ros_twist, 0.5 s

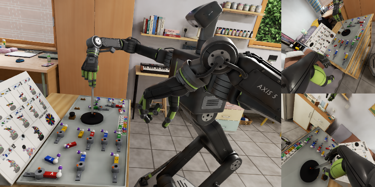R 491 -211 221, -1 0 -100, 23 97 -1, 23, tips 15 28 125, 24 66 125, 6 66 125, -10 40 66, -21 39 59. L 364 326 311, 0 0 -100, -70 71 0, 31, tips 15 -24 125, 24 -70 126, 6 -70 125, -10 -40 66, -21 -39 59. Base. Camera 558 697 547, -32 -87 -37, -95 30 11

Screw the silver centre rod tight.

right_twist: {linear: {x: 0.000, y: -0.001, z: 0.001}, angular: {x: 0.01, y: 0.00, z: 0.73}}
right_gripper: {position: 0.022}
right_thumb: {thumb_x: 0.000, thumb_y: 0.000, thumb_z: 0.000}
right_index: {index_x: 0.000, index_y: 0.000, index_z: 0.000}
right_middle: {middle_x: 0.000, middle_y: 0.000, middle_z: 0.000}
right_ring: {ring_x: 0.000, ring_y: 0.000, ring_z: 0.000}
right_little: {little_x: 0.000, little_y: 0.000, little_z: 0.000}
left_twist: {linear: {x: -0.001, y: 0.001, z: 0.000}, angular: {x: 0.00, y: 0.00, z: 0.00}}
left_gripper: {position: 0.031}
left_thumb: {thumb_x: 0.000, thumb_y: 0.000, thumb_z: 0.000}
left_index: {index_x: 0.000, index_y: 0.000, index_z: 0.000}
left_middle: {middle_x: 0.000, middle_y: 0.000, middle_z: 0.000}
left_ring: {ring_x: 0.000, ring_y: 0.000, ring_z: 0.000}
left_little: {little_x: 0.000, little_y: 0.000, little_z: 0.000}
cmd_vel: {linear: {x: 0.000, y: 0.000}, angular: {z: 0.000}}
